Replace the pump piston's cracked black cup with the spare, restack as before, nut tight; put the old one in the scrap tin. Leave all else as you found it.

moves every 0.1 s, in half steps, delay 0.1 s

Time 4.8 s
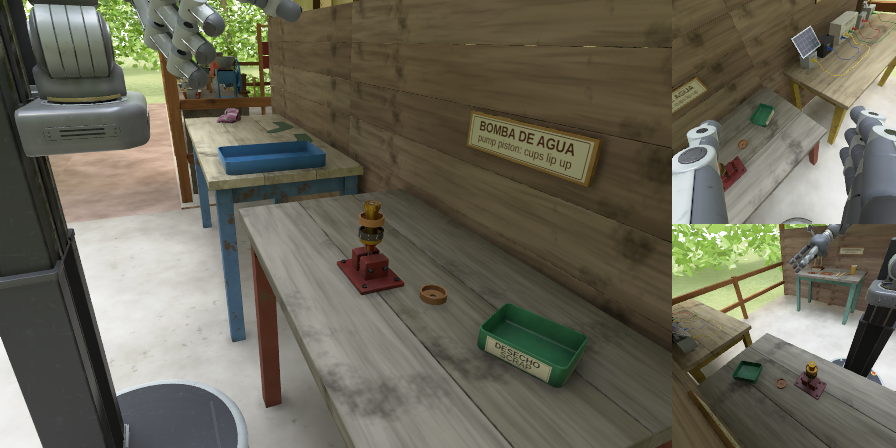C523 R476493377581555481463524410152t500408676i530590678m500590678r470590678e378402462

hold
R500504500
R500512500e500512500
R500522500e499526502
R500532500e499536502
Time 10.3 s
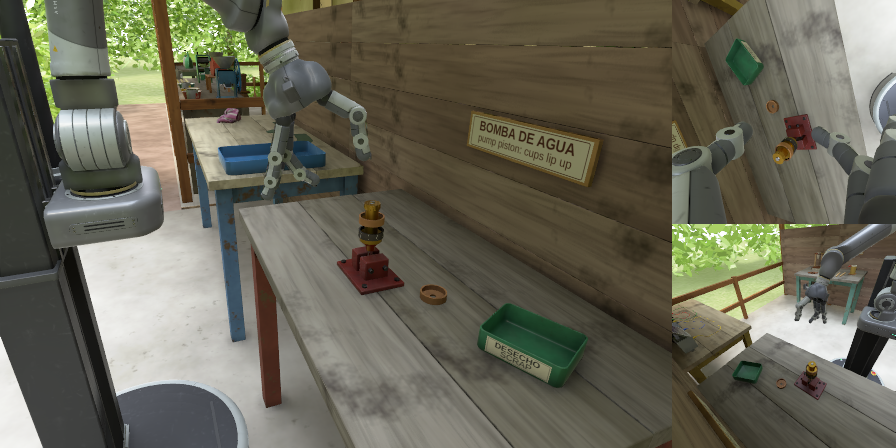C523 R502546427545589497411545505073t500449676i530623659m500546678r470623659e385447465

R520506540514524511500t500502500i500502498m500497500r500502498
R511504523507516507500t500503500m500506501
R508502517504510505500
R508502517505510503500i500503497r500503497
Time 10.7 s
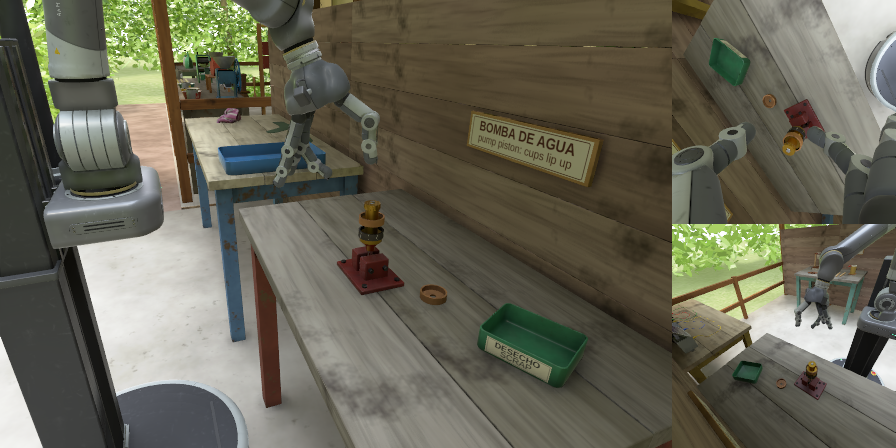C523 R505547435537593499410537524067t500452676i530622659m500542678r470622659e389447457

R509504515505510503500e512502488
R507504511502508504500r500504496e512502496
R504502509i500504496e509502501
R502500504502502501500e503500502
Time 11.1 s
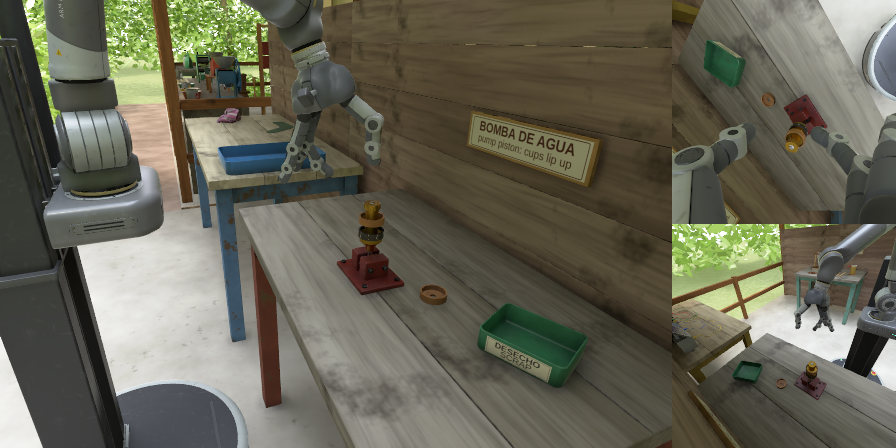C523 R507548438535594499411534530069t500452676i530622660m500545678r470622659e392448454

hold
R500500500
Ri500503497
hold
Ri500504496
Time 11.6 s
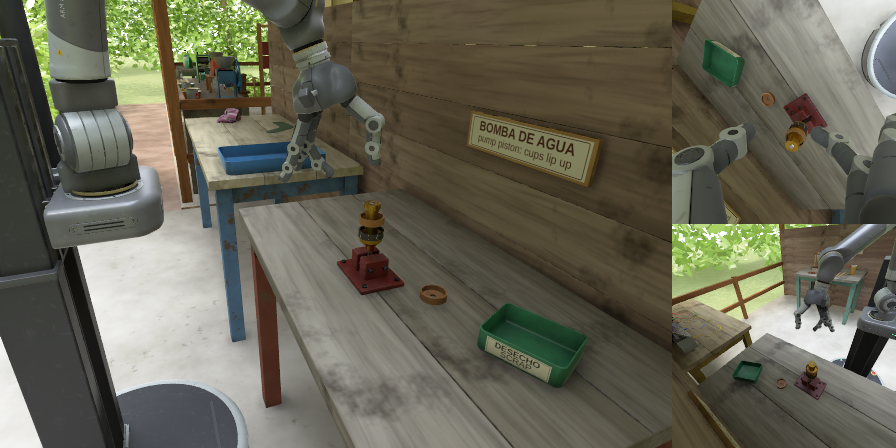C523 R507548438535594499411533531069t500452676i530622660m500545678r470622659e392448455

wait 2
R502500504t500505500i500503497m500495500r500503497
R505502508501498503500t500512500m500488500e510502504
R505504510500498504500t500512500m500488500e513502506
R506502513500498504500t500503500m500495499r500503497e514502508
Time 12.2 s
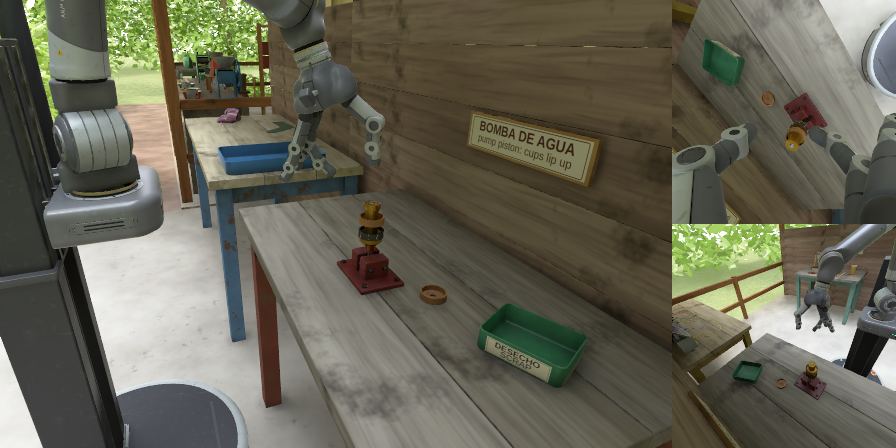C523 R508548438534594499411533531061t500456676i530621660m500540679r470622660e393448455

R506502513t500511498i500501499m500483496r500500499e512502507
R504502512500500504500t500503499i500504496m500495499r500503497e512502507
R505502510t500511498i500502498m500486497r500502498e511502505
R505502510501498503500t500499501i500505496m500506502r500505496e510502504
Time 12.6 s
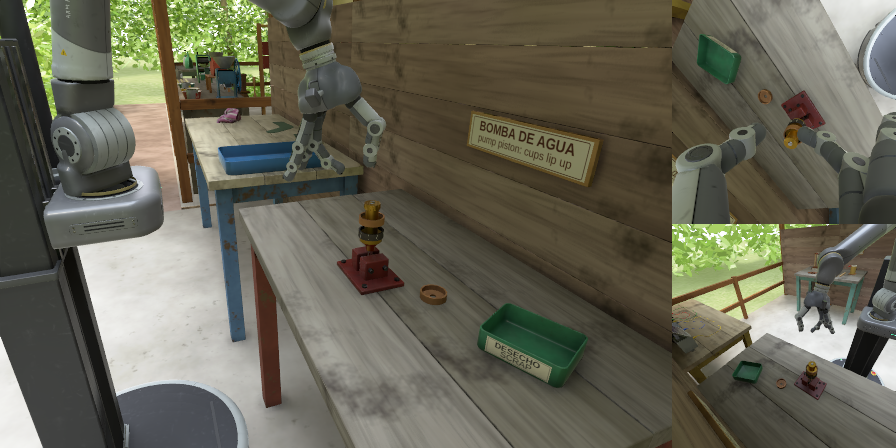C523 R509548441531595500410530530036t500466675i530619662m500526676r470619662e396448456

R504502509501498503500e511502505
R510504518499498506500e519502507
R518510532498496511500i500504496r500504496e535506512
R523514542499496513500e544510515
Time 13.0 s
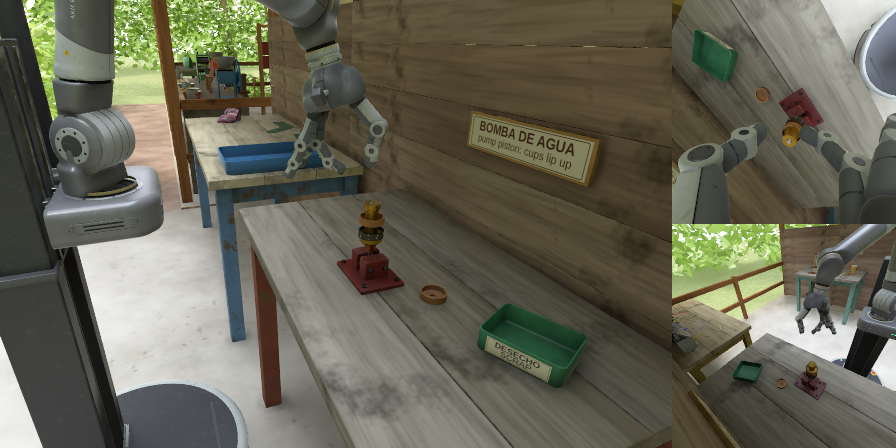C523 R510549444529596500408527529041t500466676i530622659m500531678r470622660e399449457

R526516549499496513500i500503497r500503497e551514517
R531524561498494518500i500504496r500504496e567520520
R537536570498492522500e584530523
R537548567500492523500i500503497r500503497e587536523
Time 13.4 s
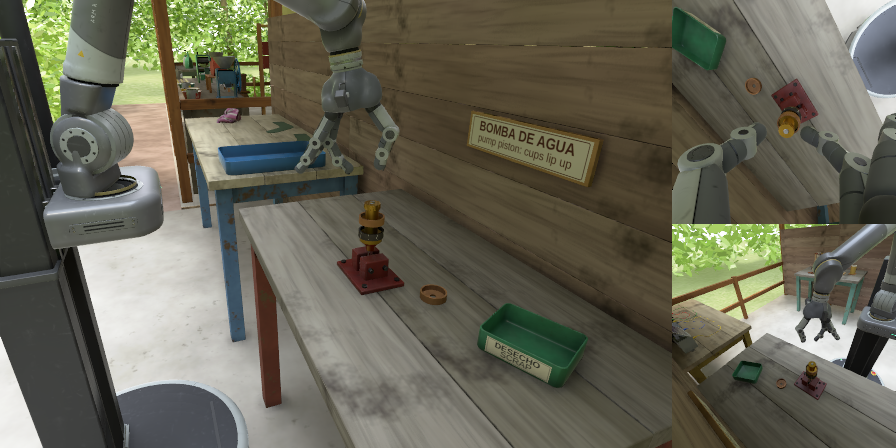C523 R515553455517599500405517525042t500466676i530622660m500531678r470621660e411452461

R528552554499492521500
R516546531501494514500
R506538513500498507500r500503497
R501522503501508503500i500503497e515510518
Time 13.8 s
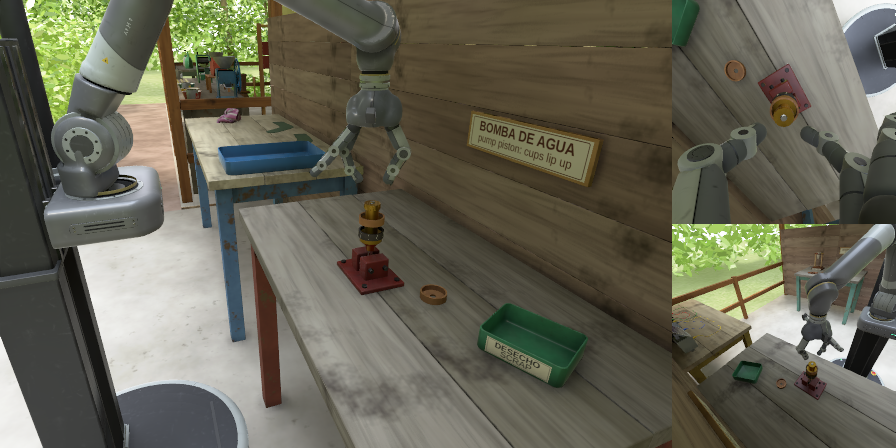C523 R522564467501600500402501520042t500466676i530621661m500531678r470621661e428460465

R500508500500520500500e504508543
R499502502500526500500r500503497e501508559
R499500502500526500500i500503497e502512567
R501498498500528500500r500503497e501518571
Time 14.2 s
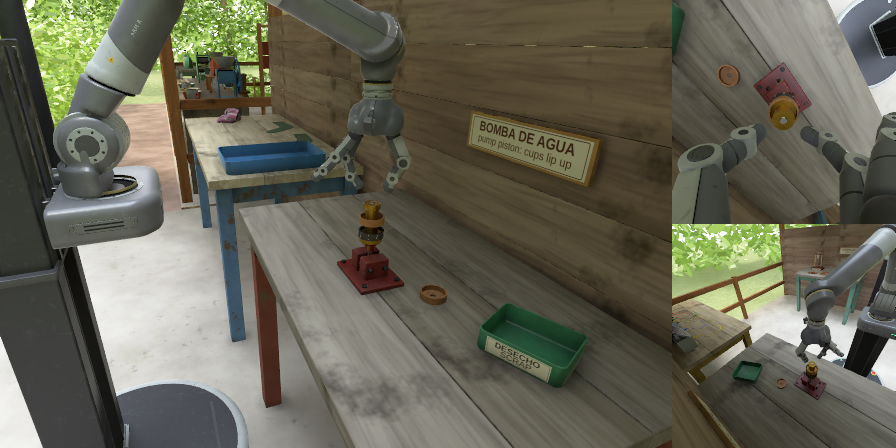C523 R522567467500600500405500532042t500466676i530620662m500531678r470619662e430462474

R500500500500530500500i500503497r500503497e504524575
R500500500500530500500i500506495r500506494e505528573
R501500498498530499500e507532572
R501500498498532499500i500505496e510542576
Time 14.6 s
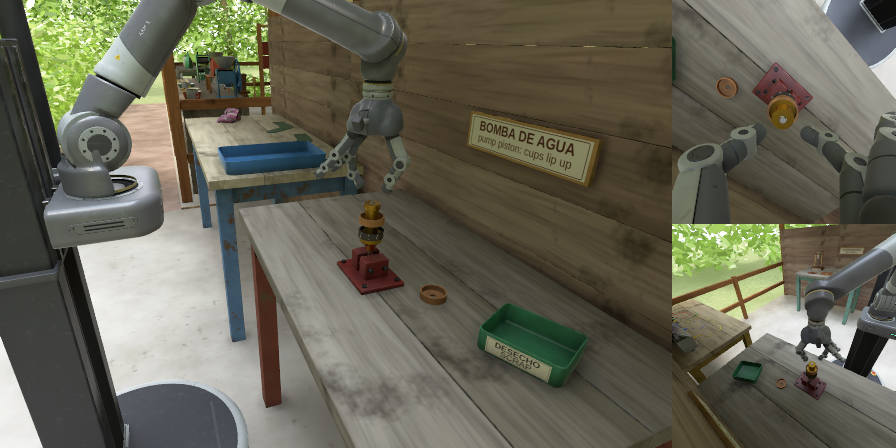C523 R522567467500600500415499552042t500466676i530619662m500531678r470617663e431467490

R498500499500540500500i500503497e516562589
R498500499500546500500e523582596
R501500498500546500500e528594592
R501500498499546502500e532604578
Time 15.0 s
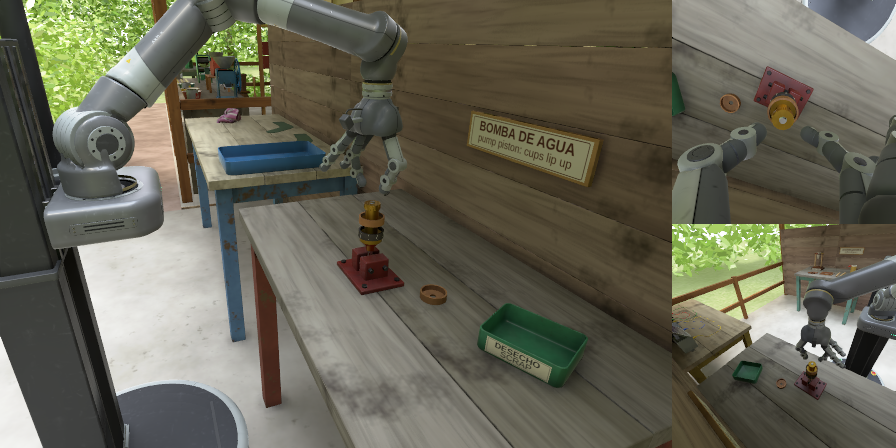C523 R522566467500600500434500575042t500466676i530624658m500531678r470619662e434480509

R501500498499534502500e525584551
R501502498500516500500
hold
hold
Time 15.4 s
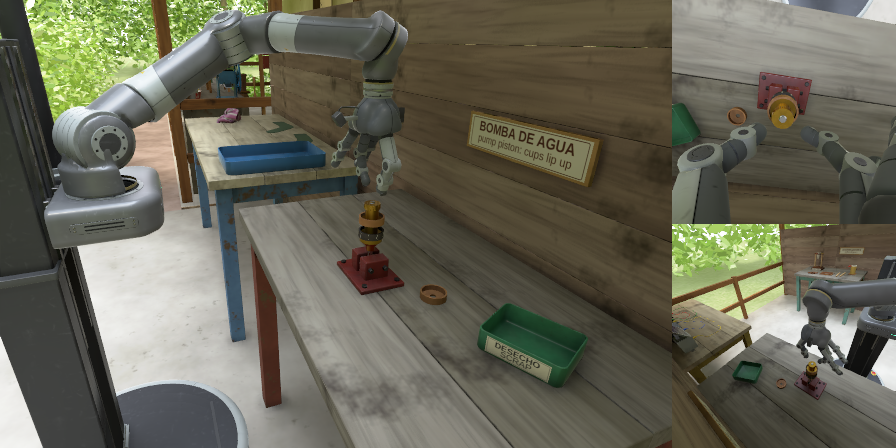C523 R522566468500600500455500589042t500466676i530625657m500531678r470619662e438496520

hold
hold
R499518497e509526512
R499536497e514550523
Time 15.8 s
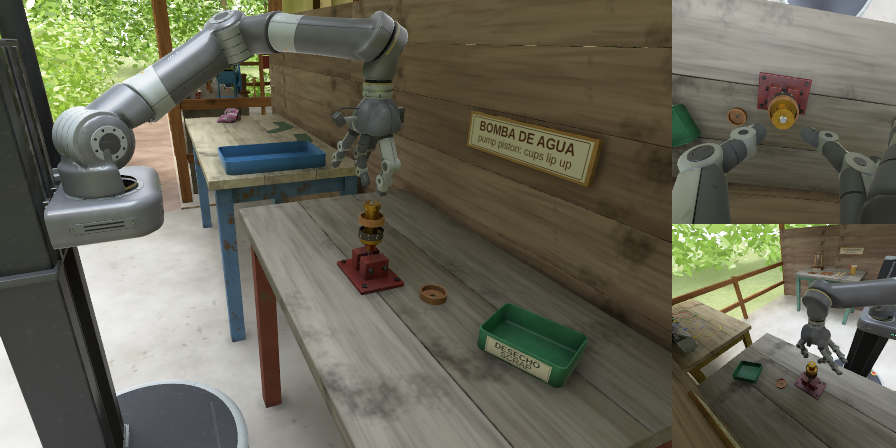C523 R522566467500600500455500589042t500466676i530625657m500531678r470619662e438496520

R500544500e516558524
R500540500e513556522
R498534499e509544515
R500526500e508534510
